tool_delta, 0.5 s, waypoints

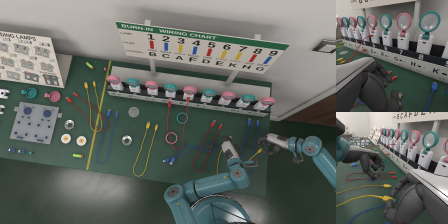R 441 1261 133, -48 79 -38, -62 0 78, 2, tips 18 34 107, 18 57 108, 7 44 66. L 323 1272 169, 44 79 43, 70 0 -72, 12, tips 17 -28 106, 17 -66 108, 7 -44 74. Base. Camera 1357, 1 97 24, 100 -1 0

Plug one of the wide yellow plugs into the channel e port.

R555440577468500541498t500505497i501495498m500500499 L452485533511499485504t500503500i500497499m500500500 B500500500
